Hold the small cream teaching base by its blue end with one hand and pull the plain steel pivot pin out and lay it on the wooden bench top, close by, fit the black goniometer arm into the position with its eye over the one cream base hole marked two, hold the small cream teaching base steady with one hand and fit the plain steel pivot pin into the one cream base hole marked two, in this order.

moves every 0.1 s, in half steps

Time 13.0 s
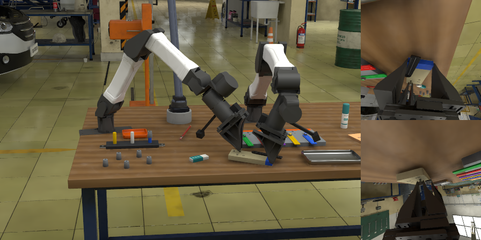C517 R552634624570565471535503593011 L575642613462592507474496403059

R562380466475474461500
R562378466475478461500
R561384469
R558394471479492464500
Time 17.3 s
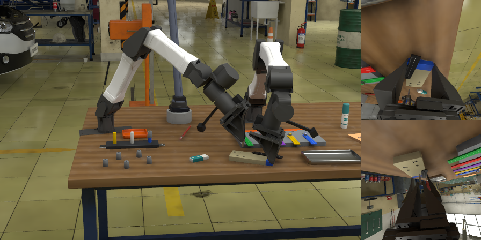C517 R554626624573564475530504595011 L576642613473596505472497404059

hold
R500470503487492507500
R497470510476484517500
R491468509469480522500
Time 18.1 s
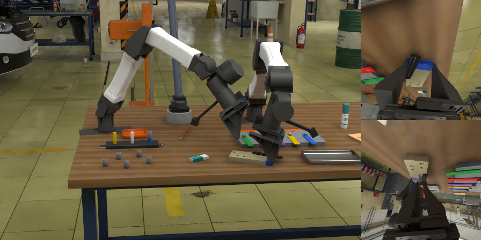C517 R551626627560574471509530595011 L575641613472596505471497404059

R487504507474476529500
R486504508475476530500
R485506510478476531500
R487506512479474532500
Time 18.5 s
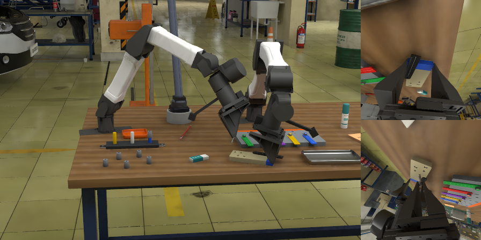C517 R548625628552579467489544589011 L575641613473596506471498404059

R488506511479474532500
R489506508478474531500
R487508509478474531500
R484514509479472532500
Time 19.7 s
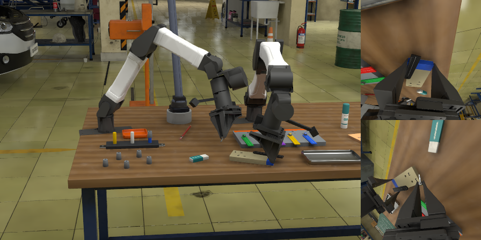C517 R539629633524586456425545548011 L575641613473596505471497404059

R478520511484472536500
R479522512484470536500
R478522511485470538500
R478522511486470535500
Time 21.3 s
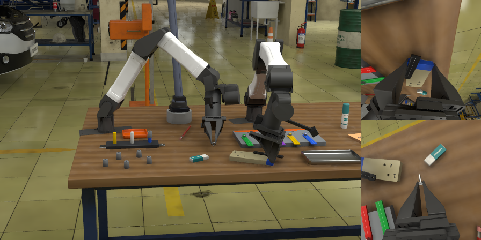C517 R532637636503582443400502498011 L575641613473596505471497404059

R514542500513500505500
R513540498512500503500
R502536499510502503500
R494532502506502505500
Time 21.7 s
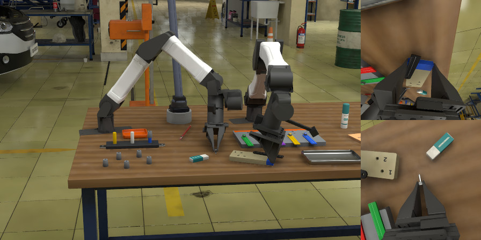C517 R534642637501586448400500498011 L575641613473596505471497404059

hold
R496524501502500503516 L498492497498498501516
hold
hold
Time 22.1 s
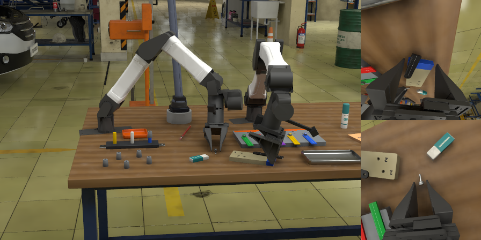C517 R534642637502586448400501498027 L576641613473596505472497404075

hold
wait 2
R500490500503500500500 L497462495494500499500
R507460500500500497500 L494436499492502499484
R507448500499500496500 L485430513492506499500
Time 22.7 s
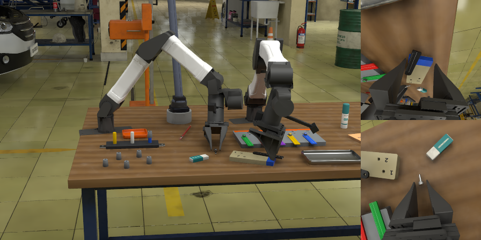C517 R534641637501586448400500498027 L575637613474596504471496404059

R508446497 L472442530494514499471
R509450496 L461458542500518500500
R513456498 L459472546504520499491
L469484539504516499500
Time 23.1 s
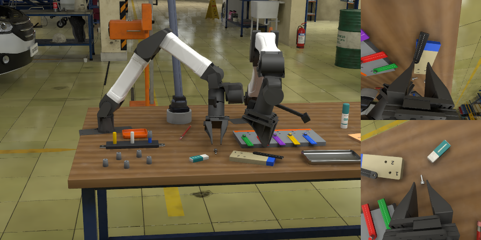C517 R535636637502585448400501498027 L569631620474596507462497408030

L478490531503514498500
R503482500 L488490521
hold
hold
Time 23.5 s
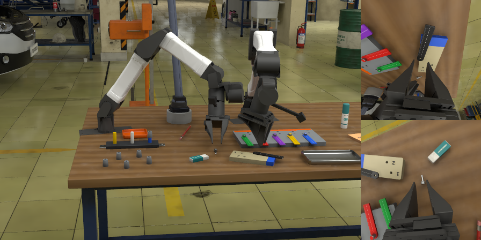C517 R535635637502586448400501498027 L567631623475596510459499409030

R503482498
hold
L498492504
L495508503502504499500
L493526505504506499500
L494538502507506500500
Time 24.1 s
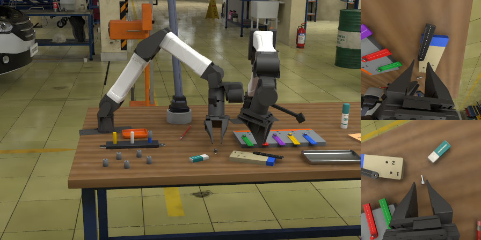C517 R535635637502585448400501498027 L567632623475596511458499409030

L494548502507506500500
L495552503
L498546504
L498540504504502499500
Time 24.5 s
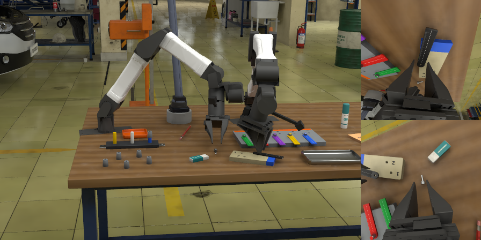C517 R535635637502585448400501498027 L567638623475596513457501410030

L497534502
hold
L498520504
L498520504504502499470
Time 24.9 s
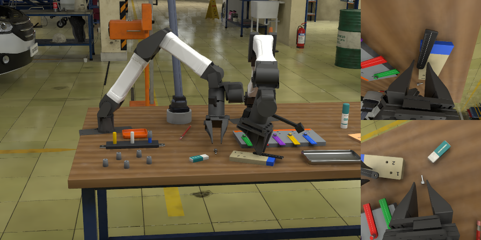C517 R535635637502585448400501498027 L567639623475596513457501410030

hold
hold
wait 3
L489490498503498500500
L477466492501490502500
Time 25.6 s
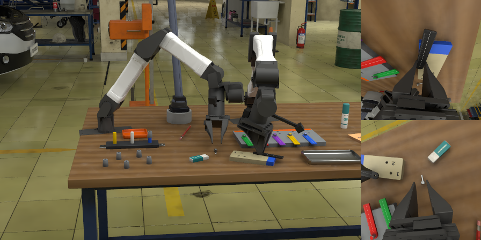C517 R535635637502585448400501498027 L566639623475596513457501410019

L458466476501478502500
L444490464503470500500
L447512467504472499500
L459516477503478500500
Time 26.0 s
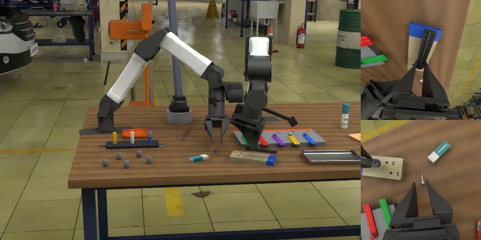C517 R535635637502585448400501498027 L559634617473596508472501404019

L477508492
L489498498498494501500
L493498500
hold
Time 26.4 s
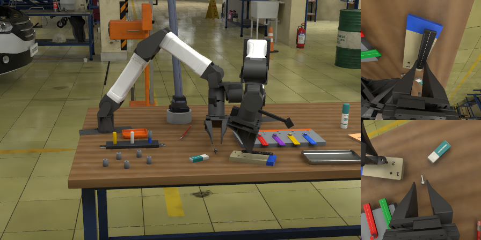C517 R535635637502585448400501498027 L556635616473596507477501403019

L494496502498500501500
hold
hold
L494506502500500500500
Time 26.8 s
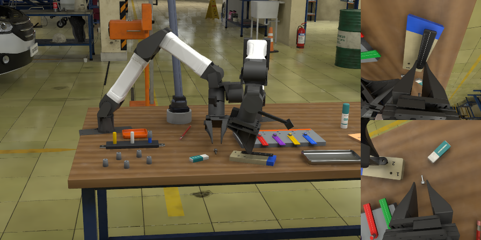C517 R535635637502585448400501498027 L557636616473596507477501403019

L494520499503500500500
L496522501
L496522501504500499500
hold
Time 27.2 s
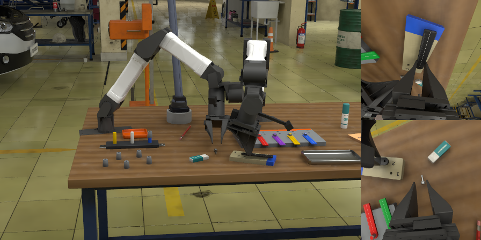C517 R535635637502585448400501498027 L556638616473596508477501403019

L497518502
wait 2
L498514501
L500514500502500499500
L500518500503500498500
L501520502
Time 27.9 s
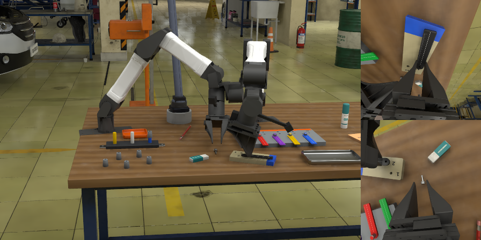C517 R535635637502585448400501498027 L557639616473596508477502403019

hold
hold
L498500497499500498512
L497490495497500500500
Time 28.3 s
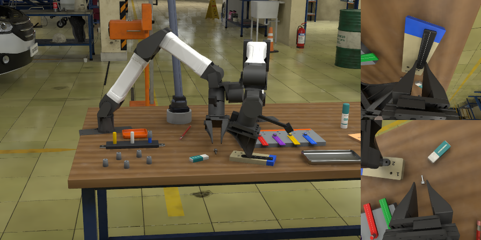C517 R535635637502585448400501498027 L557639616473596509477503403025

L498488494
R503486500 L498486494496500501506
R498506504504500502500 L498474494493500500500
R491526504506500508500 L502460496491500501513
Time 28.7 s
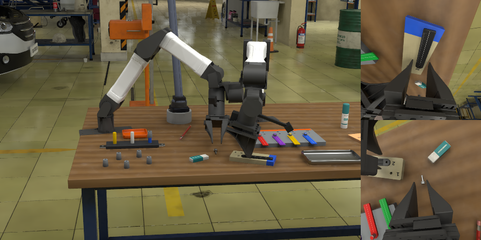C517 R535636637502586449400501498027 L557638616473596508477502403037

R491534509507500510500 L525458494490502503500
R492534506506500508500 L550464494487504507517
R492530503506500508500 L574474494489506508500
R493524505 L586484493491506509508
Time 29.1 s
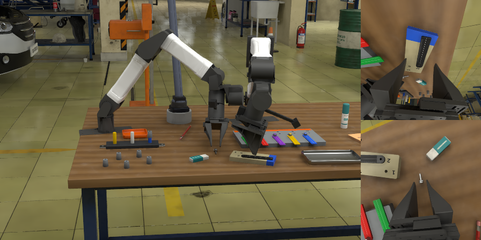C517 R534639638499587451400498498027 L564634615471596504475496403067

L575494491493508507500
L556502492
L531504495498504504500
hold
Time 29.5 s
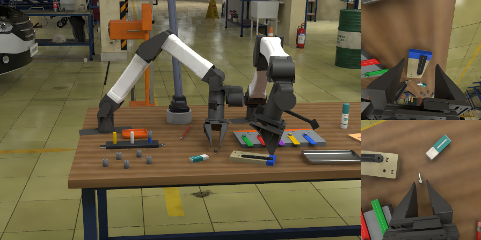C517 R534640638499587451400498498027 L575634613468595502472493404075

hold
hold
R497514500500500503500 L500516500503502505500
R500514497498500504500 L500526500506502508500
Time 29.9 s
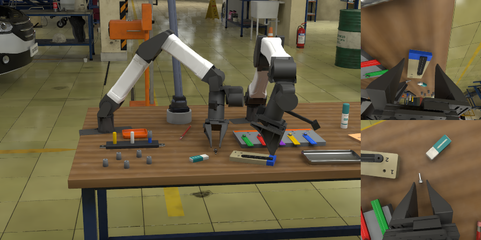C517 R534640638499587451400498497027 L576635613467594503472493404075

R498522497 L500536500507502510500
R496528498502500506500 L500538500508502511500
R497528500503500505500 L500534500507502510500
R500524503503500505500 L502528499504500509500
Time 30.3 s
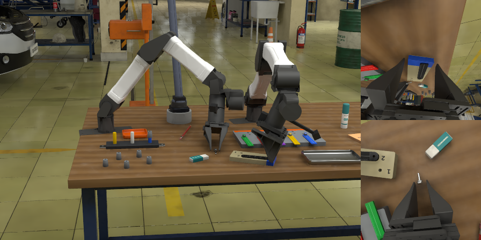C517 R533642638497587451400495498027 L575641614462592507471495404075

R500520503
hold
hold
R498520501502500503474 L503510500501502502460
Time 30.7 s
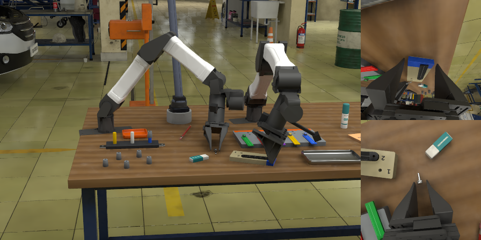C517 R533642638497587451400495497027 L575641613461592507472495404075

L502510499501502502460
L502512499501500502460
L502510499501500502500
hold
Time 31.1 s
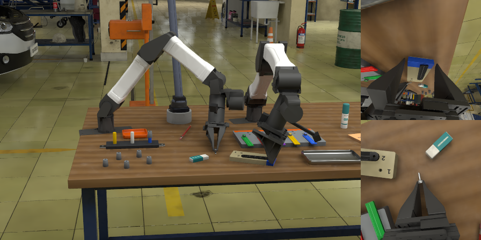C517 R534642638497587451400495497011 L575641613461592507471495404062

L503510500501500502460
L502510499501500502490
L503510500501500502490
L503512500503500500490
L509528506506500498500
L516544508510502493500
L517546510
hold
hold
L515546511
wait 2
R504474502502500499500
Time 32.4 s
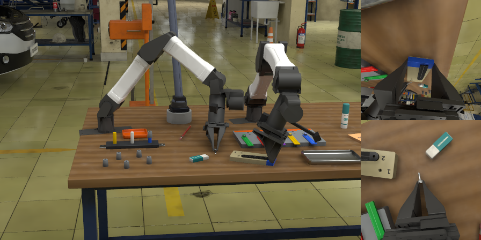C517 R534642638497587451400495497011 L576641613461592507471495405059

R507432503501502494500
R508416497502510486500
R510418493503518476500
R517436490504524468500
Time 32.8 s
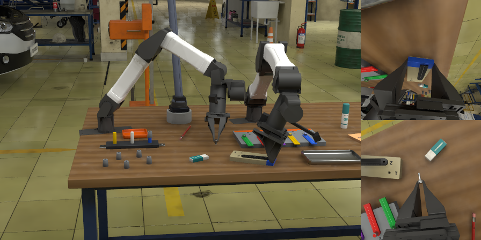C517 R534633638499588453400501504011 L576641613461592507471495405059

R518452484504530465500
R516466481507534465500
R514470482507534465500
R516476484507534465500
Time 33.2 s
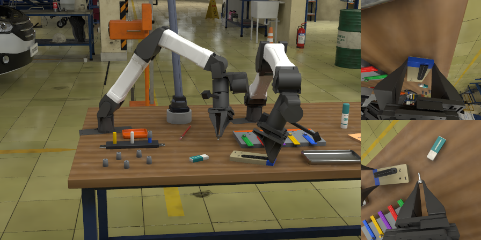C517 R536629635507589455405519524011 L576641613461592507471495405059

R517478486507532465500
R518474487507532465500
R518470487508532463500
R518470484508532463500
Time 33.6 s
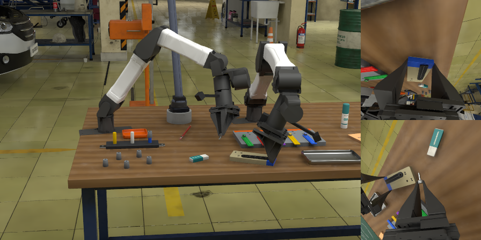C517 R538627634515589458417534543011 L576641613461592507471495405059

R518468484509532464500
R520466483509532464500
R522466482509532461500
R520470480510532463500
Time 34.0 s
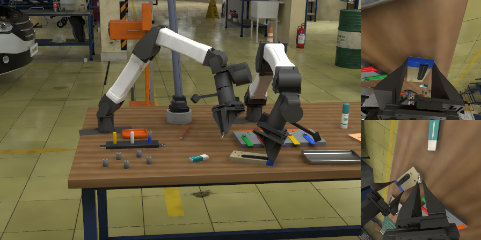C517 R540625631523588459434545561011 L576641613461592507471495405059

R520470480510532463500
R522468482510532463500
R520474483510530463500
R516478484512530465500
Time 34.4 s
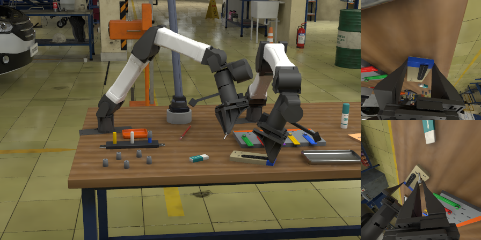C517 R543624629530587461454550573011 L576641613461592507471495405059

R513482483513530466500
R510482483514530468500
R510484483514530468500
R511482485514530465500
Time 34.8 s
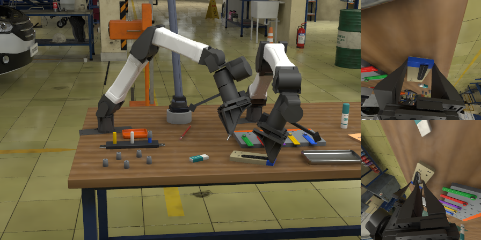C517 R545623626540583461481549585011 L576641613461592507471495405059

R511482485514530465500
R511482485516528467500
R514484485516528467500
R512484486516528467500
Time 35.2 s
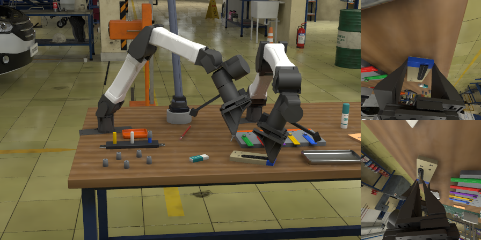C517 R548622624549578462505541591011 L576641613461592507471495405059

R512484486517528466500
R511484485517526466500
R513486483517526466500
R511486485517526466500
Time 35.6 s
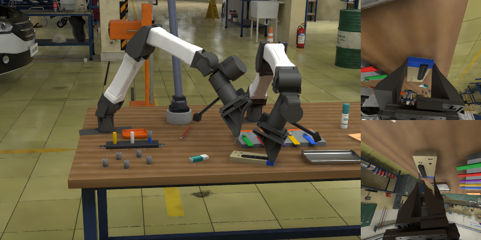C517 R550622621557573461527527592011 L576641613461592507471495405059

R513488483519526464500
R513488483519524464500
R513492483517522466500
R512508486516520474500
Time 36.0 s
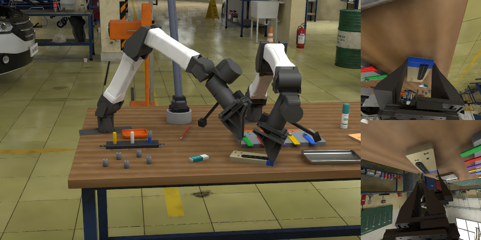C517 R552624619564566461545509589011 L576641613461592507471495405059

R513524488514514482500
R518518487508508487500
R520518486
R512520489
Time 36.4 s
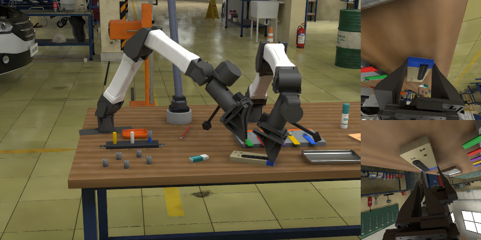C517 R555625618567562460549503587011 L576641613461592507471495405059

R507518493503502500500
hold
hold
R502514489500504500500
R501522487498506501500
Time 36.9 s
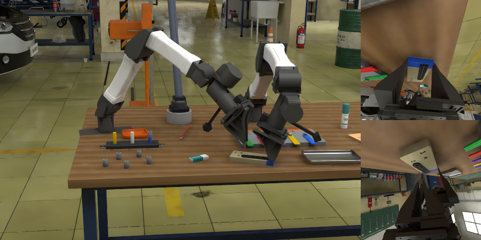C517 R555626617567563460549503587011 L576641613461592507471495405059

R499528488500506503500
R497528490
R498524494501502502500
hold
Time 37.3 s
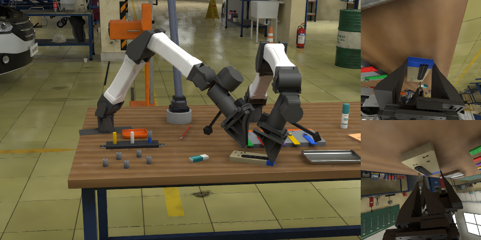C517 R555629616565563459550504586011 L576641613461592507471495405059

hold
R498518497504502502500
R502520499504500502500
R500524500
R499526498504500502500
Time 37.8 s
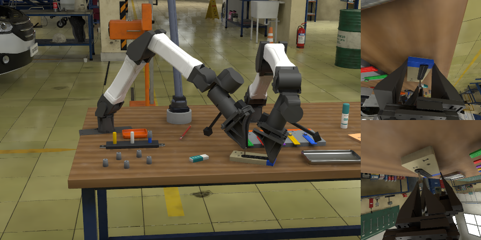C517 R555630617565564460550504587011 L576641613461592507471495405059

R498528497505500504500
R496534498
R496528498
R494524499
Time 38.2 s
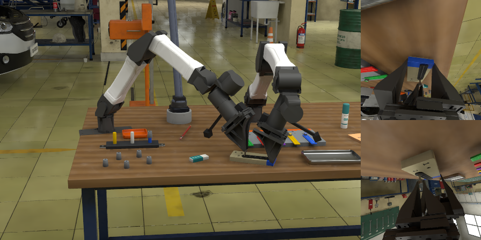C517 R556632617565565461550503587011 L576641613461592507471495405059

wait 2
R491516501506500501500
R490512503506500498500
R486520505507502500500
R481534508510502503500
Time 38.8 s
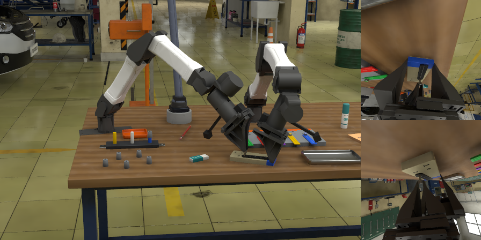C517 R555633617566564461550501587011 L576641613461592507471495405059

R472558513513498511500
R460584519514494520500
R438614534522490534500
R414642549531486547500
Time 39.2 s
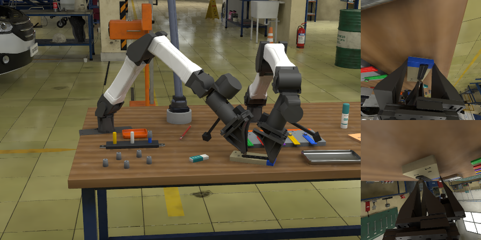C517 R555635617569564465546500589011 L576641613461592507471495405059

R388672567539484558500
R361698584547484572500
R343704600550494580500
R333696610550504584500
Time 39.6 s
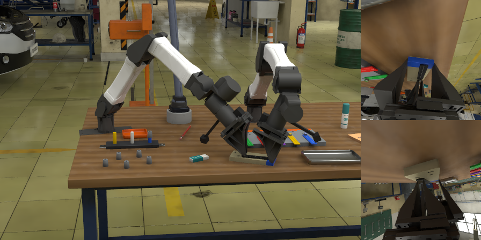C517 R555637618570565471539500592011 L576641613461592507471495405059

R351672594543508575500
R376642571535506559500
R408612553527504545500
R439586541520502532500
R456566524516502526500
R471554518511502519500
R474550519
R474550516512502516500
hold
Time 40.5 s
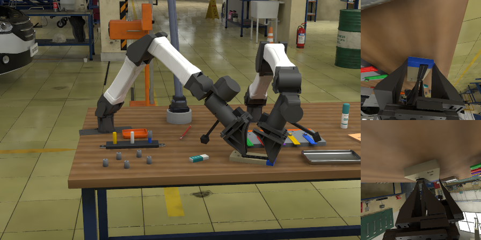C517 R556635617571563468541501591011 L576641613461592507471495405059

hold
R476548515509502516500
R479544512508502514500
R484532509506502508500
R492518503503500505500
R501504502500500500500
R509492499498500497500
R508490494
hold
R509490496498500494500
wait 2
R506498501499500498500 L509524506505500497500
R501506502500500500524 L503506500503500500516
R500506500501500502500 L504504499500500500500
L506504498500500500500
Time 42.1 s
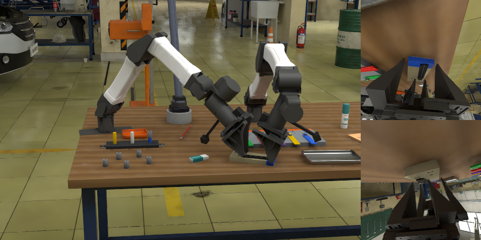C517 R555635617571563468540501591035 L575641614460592507471495405075

hold
R502498499500500500500 L504500499
R499466491499502498500 L507472500492500499500
R496430488498502497500 L514438502483498497500
R477414499 L530410515479496488500
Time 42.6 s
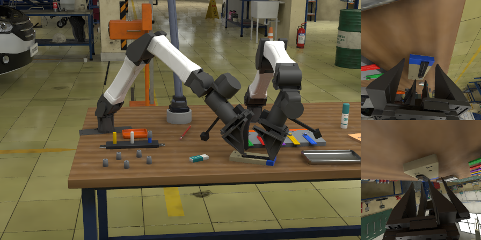C517 R555631617570564468541501591035 L576637614461592503471491405075

R455414510498500497500 L547398525478496476500
R437416518 L554408530482496471500
R426424523 L552424532486494473500
R428438527 L543446526490494480500
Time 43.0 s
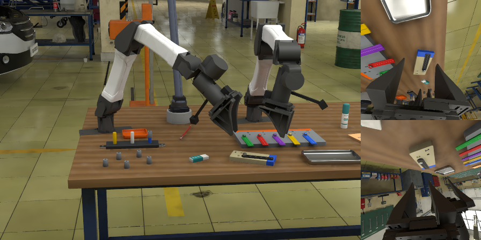C517 R544617620572561467541501591035 L585621619477597493471486405075

R438454527501498502500 L531464520492496486500
R452472522 L518478512
R464482516 L510486507497498495500
R477488509501500502500
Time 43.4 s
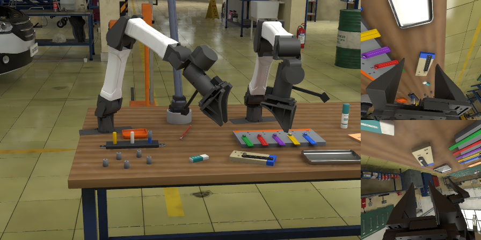C517 R538612623571562468541501591035 L587619621481598491471486405075

hold
L506488501
hold
hold
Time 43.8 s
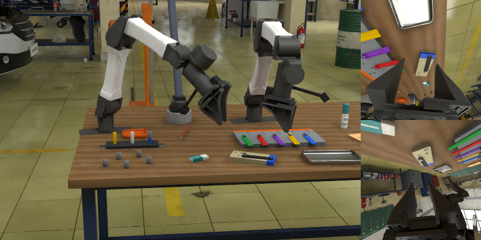C517 R537612623571562467541501591035 L587619621481598492471486405075

hold
hold
hold
hold
